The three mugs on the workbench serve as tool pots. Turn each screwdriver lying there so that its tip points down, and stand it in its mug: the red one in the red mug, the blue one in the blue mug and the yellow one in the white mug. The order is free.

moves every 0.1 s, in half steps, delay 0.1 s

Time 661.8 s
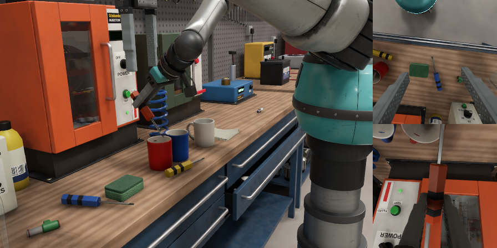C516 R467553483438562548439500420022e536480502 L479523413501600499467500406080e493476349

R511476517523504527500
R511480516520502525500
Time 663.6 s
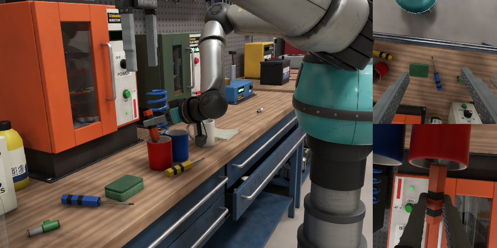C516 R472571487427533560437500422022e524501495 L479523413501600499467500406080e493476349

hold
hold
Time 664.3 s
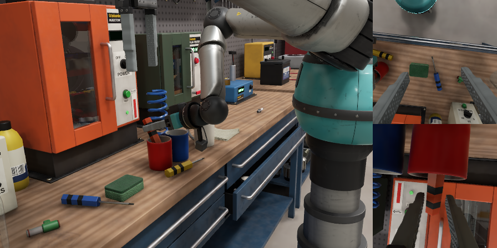C516 R472572487427533560437500422032e524502495 L479523413501600499467500406080e493477347

R532472461497510497500 L507498431
R533472457491520492496 L508500408
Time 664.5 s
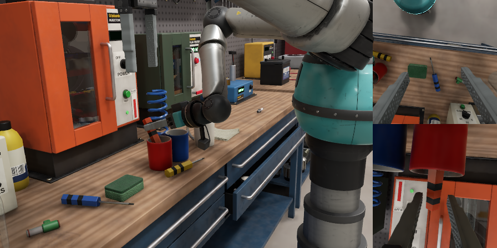C516 R475570484428533561436500423046e523501494 L480523407501600499467500406080e495478341

R526482463489528491500e480486462 L508500395e542524410
R519494473488534489500e479486456 L509500391500500500500e548528410
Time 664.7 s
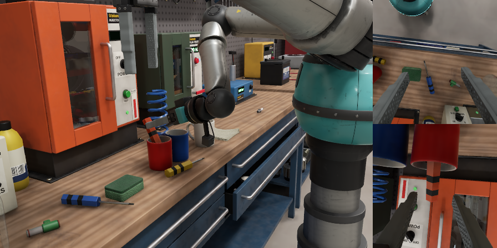C516 R479567479434538565430500429045e521500490 L481523397500600500467500406080e499481332

R513498481488536489500e481484458 L508500395e549534421
R510502484486536489500e486486467 L507500406
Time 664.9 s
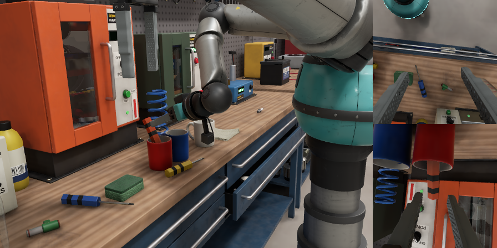C516 R481566476445543571421500439038e519498486 L482523385500600500467500406080e505485323

R509504487485536492500e488484468 L507500431
R509504487485536492500e490488474 L504500457
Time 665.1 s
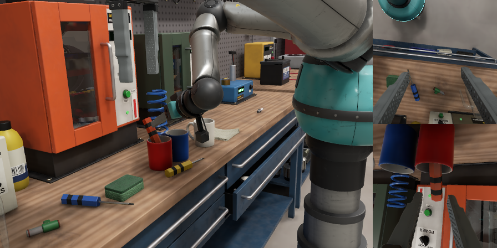C516 R481566475453547575415500447038e518497484 L483523378501600500467500406080e507487319

R509506487484536494500e492486473 L502500479
R507508488484536494500e494490479
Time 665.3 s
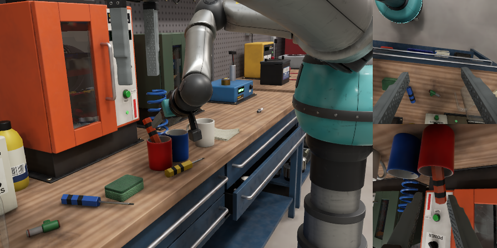C516 R483567473468554578408500462038e517495479 L483523372501600500467500406080e511489316

R507506488484534494500 L500500500
R507508489482534497500e497498490
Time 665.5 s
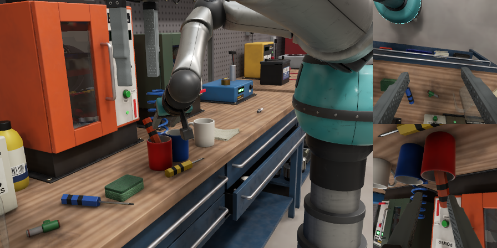C516 R483567472477558578404500471038e516495478 L484523371501600500467500406080e511489316

R505510490483536499500e498492488
R502508487483536499500
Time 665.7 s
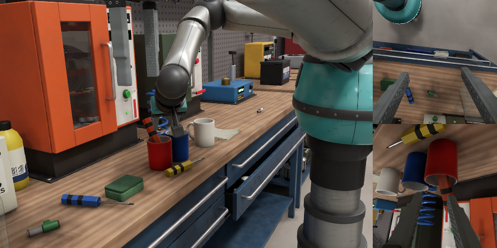C516 R484568471487563576401500484038e516495477 L483523372501600500467500406080e511489316

R504510486483534499500
R505512488484534501500
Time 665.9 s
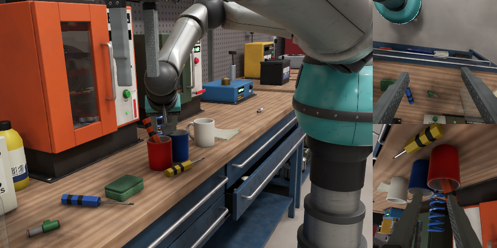C516 R484569469498568573400500497038e516495476 L483523372501600500467500406080e510489316

R503512491484536503500
R503512489482536503500
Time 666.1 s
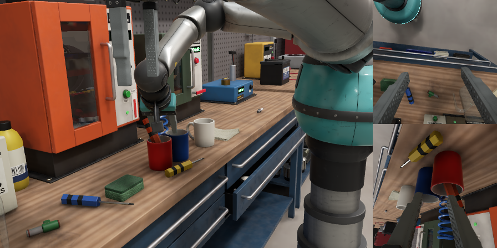C516 R485570468507572569401500510038e516496476 L484523372501600500467500406080e510489316

R503514489483534505500
R501516489485534506500
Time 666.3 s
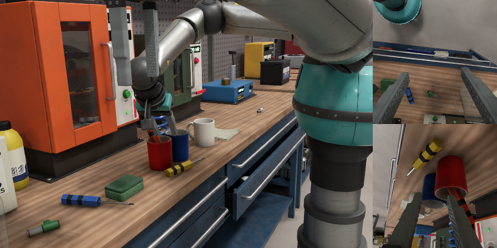C516 R485572466517578560404500527038e516499478 L483523372501600500467500406080e510489316

R501518489485534506500
R501518489483534507500
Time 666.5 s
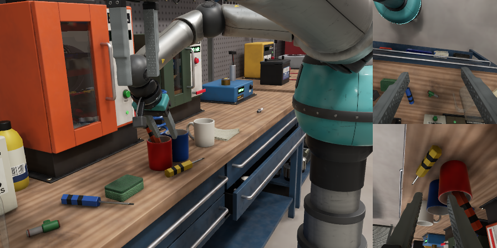C516 R485574465523581554408500539038e516501479 L484523372501600500467500406080e510489316

R501522489484534509500
R500524492486534510500
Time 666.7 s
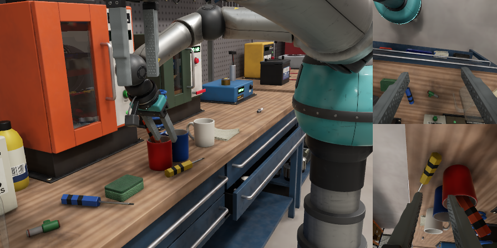C516 R485576464527585545414500551038e516502481 L483523372501600500467500406080e510489316

R500530494488532510500
R503536497490528509500
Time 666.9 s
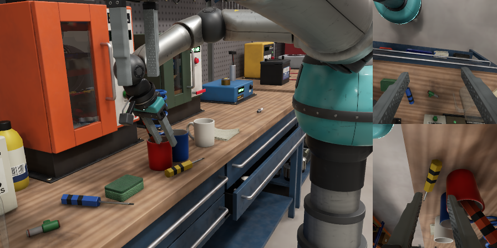C516 R485578463528588539419500559038e517503482 L484523372501600500467500406080e510489316

R507536502493518506500
R507532504497508503500
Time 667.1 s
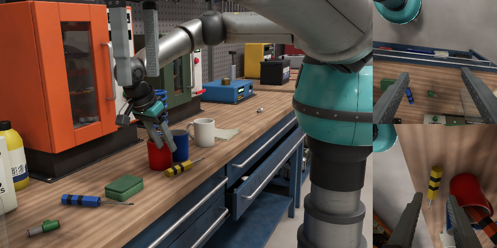C516 R486583463530590531427500569038e518507485 L483523372501600500467500406080e510489316

R506518505
hold
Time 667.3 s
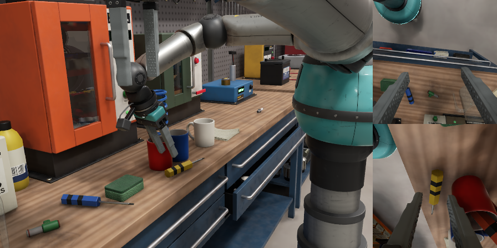C516 R487586463530591530429500570038e518508485 L483523372501600500467500406080e510489316

R500500500
hold
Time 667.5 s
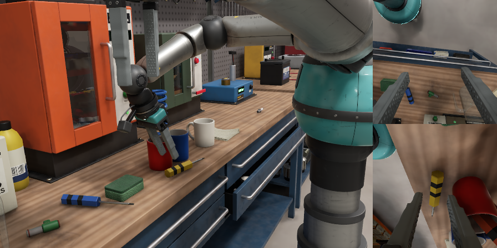C516 R487586463530591530429500570038e518508486 L483523372501600500467500406080e510489316

R500502500
R506512505
R511526509
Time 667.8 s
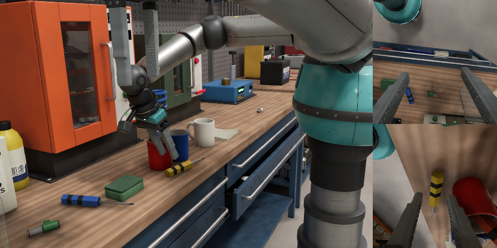C516 R487587464530591530428500570038e518508486 L483523372501600500467500406080e510489316

R515540514
R517546516
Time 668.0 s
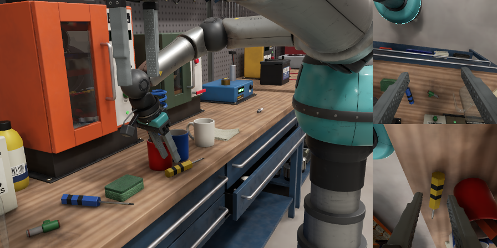C516 R489591465529591530428500570038e519510487 L483523372501600500467500406080e510489316

R517544514
R512534511
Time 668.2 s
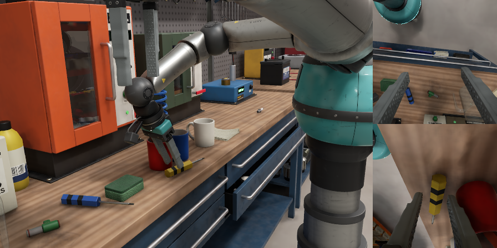C516 R490596467530591530429500570038e520513488 L483523372501600500467500406080e510489316

R509524508
R506514505
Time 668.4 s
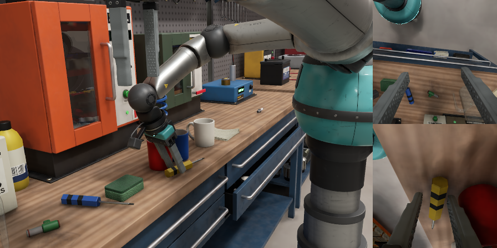C516 R491598468530591530429500570038e520514489 L483523372501600500467500406080e510489316

R502506501
hold
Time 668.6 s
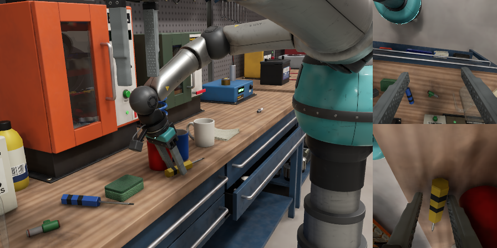C516 R492599468529591530429500570038e520515489 L483523372501600500467500406080e510489316

R500500500500500500462
hold
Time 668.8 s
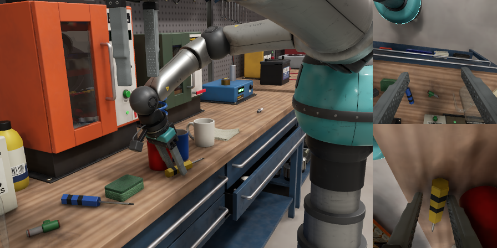C516 R492599468529591530429500570038e520515489 L483523372501600500467500406080e510489316

hold
hold
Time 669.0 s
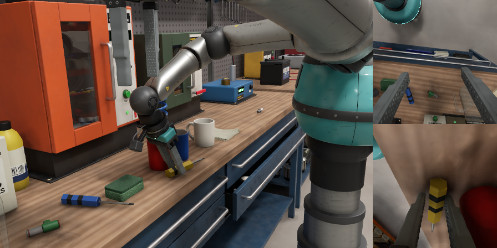C516 R492599468529591530428500570024e520515489 L483523372501600500467500406080e510489316

hold
hold
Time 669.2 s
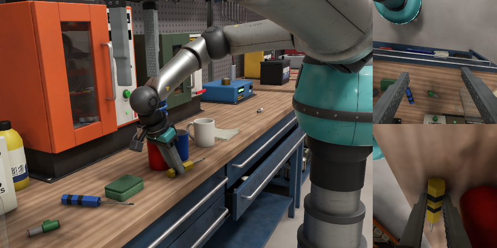C516 R492599468529591530428500570022e520515489 L483523372501600500467500406080e510489316

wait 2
R495488497
R489470493
R484444490
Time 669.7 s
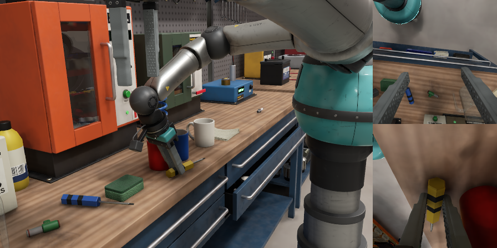C516 R491598468530591530429500570022e520514489 L483523372501600500467500406080e510489316

R483422491498502501500
R485408500493504506500
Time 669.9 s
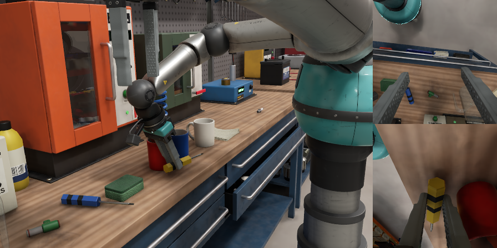C516 R489591466529591530429500570022e520509489 L483523372501600500467500406080e510489316

R489402514489506512500
R497406530484508517500
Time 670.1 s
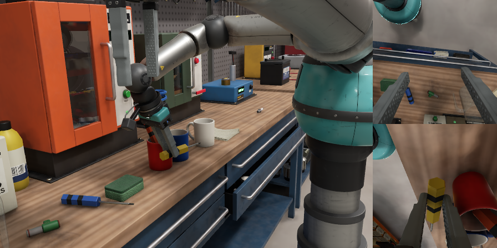C516 R488583466528592528429500571022e521506490 L483523372501600500467500406080e510489316

R504416543479510521500e565446577
R510430549478512523500
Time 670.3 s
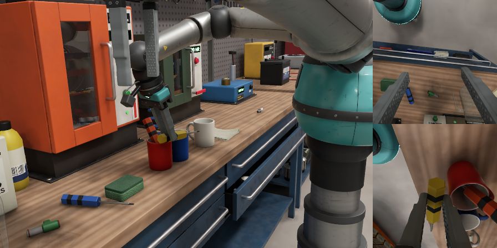C516 R488571470521596520432500573022e529497502 L483523372501600500467500406080e510489316

R514442552478512525500
R514454554479512527500
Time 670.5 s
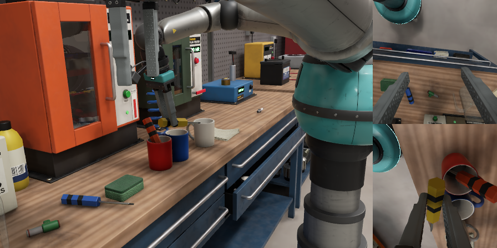C516 R489563476513599511435500576022e539494510 L484523372501600500467500406080e510489316

R515460556479512527500
R517464557479512527500
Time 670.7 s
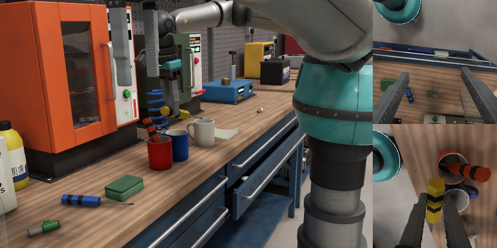C516 R490559482502600502439500579022e549494518 L483523372501600500467500406080e510489316

R520468559481512527500
R520472559481512529500
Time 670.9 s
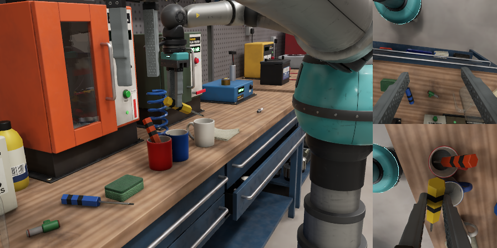C516 R491556487495600496442500581022e555494521 L483523372501600500467500406080e510489316

R520474559481512529500
R520478561483512528500
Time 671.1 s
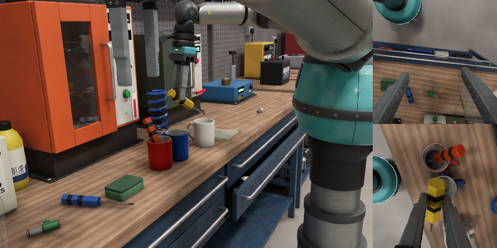C516 R494552495481597488446500584022e571498526 L483523372501600500467500406080e510489316

R520482561484512530500
R520484561484512530500
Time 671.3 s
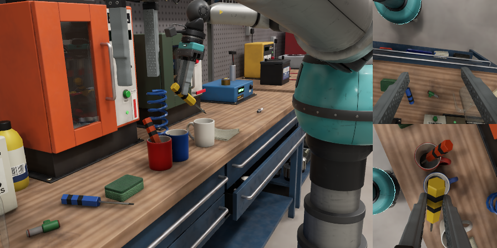C516 R495550500473595484449500586022e577499527 L484523372501600500467500406080e510489316

R521484563484512530500
R521486563484512532500
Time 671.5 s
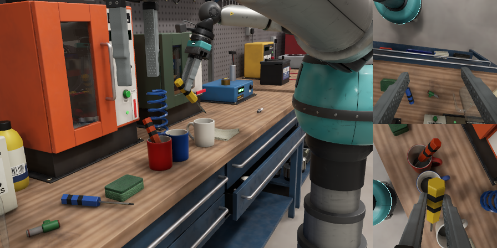C516 R498548508459589479454500589022e592503528 L484523372501600500467500406080e510489316

R523490562486512531500
R521496556488510529500
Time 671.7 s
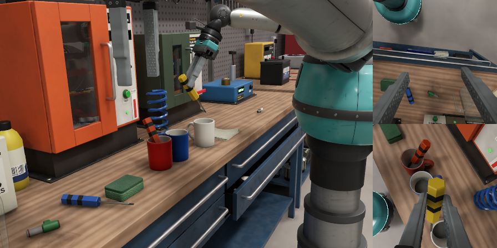C516 R499546513450583476457500590022e597505527 L483523372501600500467500406080e510489316

R518500547490508524500
R512508534493506517500
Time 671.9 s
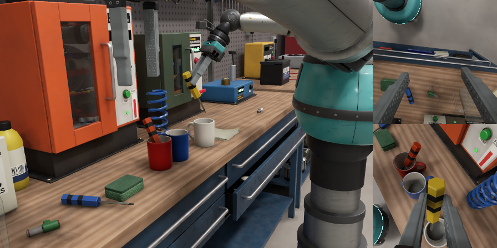C516 R502546521438575474462500592022e607507525 L484523372501600500467500406080e510489316

R508510521497504509500
R503508511499502504500
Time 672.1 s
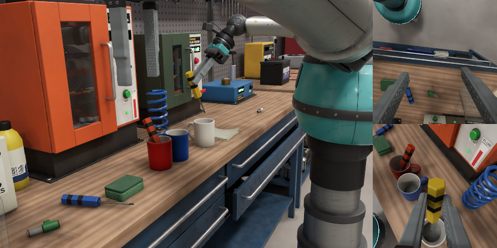C516 R503546523435571474463500593022e609507524 L484523372501600500467500406080e510489316

R501504504
hold
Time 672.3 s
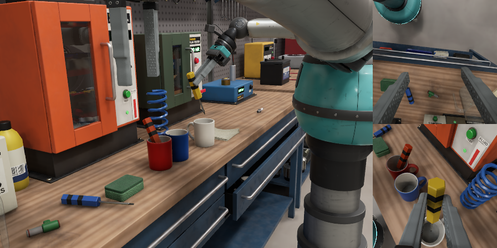C516 R504547525433570474464500593022e610508524 L483523372501600500467500406080e510489316

hold
R499514498
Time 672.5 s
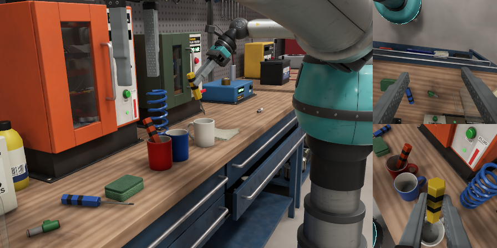C516 R504547525433570474464500593022e610508524 L483523372501600500467500406080e510489316

R502530499
R504552501
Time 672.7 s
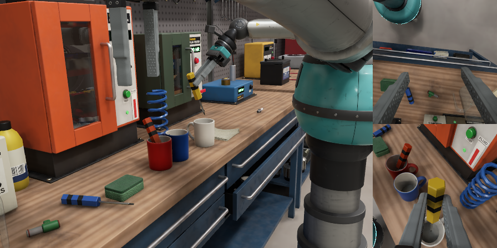C516 R503549525433570474464500593022e610508524 L483523372501600500467500406080e510489316

R507568502
R507572502
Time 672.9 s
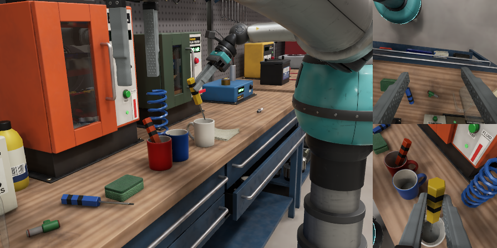C516 R504553525433570474464500593022e610508524 L483523372501600500467500406080e510489316

R506564500
R506554500
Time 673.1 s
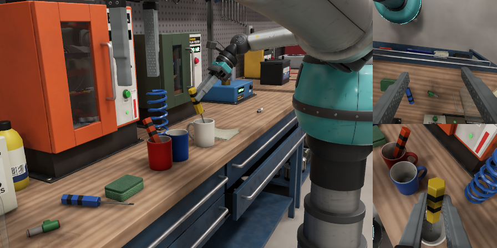C516 R505563525433570474464500593022e609509524 L483523372501600500467500406080e510489316

R504542501
R502528501
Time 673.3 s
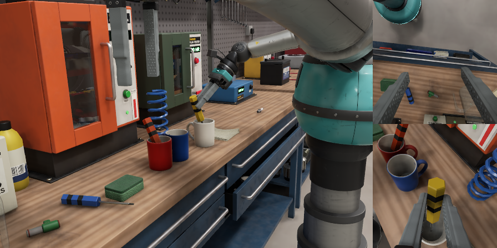C516 R505567525433570474464500593022e609509524 L483523372501600500467500406080e510489316

R502518499500500500510
hold
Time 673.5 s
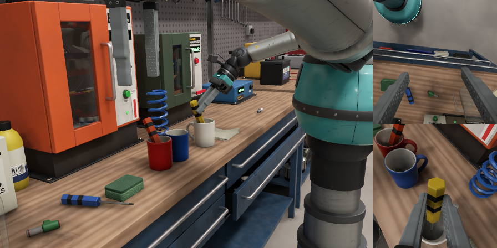C516 R505571525433570474464500593022e608509524 L483523372501600500467500406080e510489316

hold
R500500500
